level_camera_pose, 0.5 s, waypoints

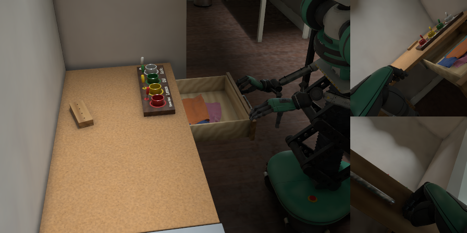R 302 1041 1763, -87 43 -23, -42 -90 -11, 0, tips 14 39 124, 21 48 124, 4 47 124, -12 50 121, -28 53 110. L 343 910 1314, -42 91 2, 91 42 -6, 96, tips 15 12 123, 21 -106 124, 4 -106 126, -13 -107 122, -28 -104 102. Base. Camera 1763, -1 56 83, 100 1 0
R575760691413543477458410489000t500500500i500500500m500500500r500500500l500500500 L586728579458591502591542494096t500500500i500500500m500500500r500500500l500500500 B500500500

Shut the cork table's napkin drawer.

R562761688413544477458410489000t501505499i500502501m500502501r500502500 L585728579458591502591542494096
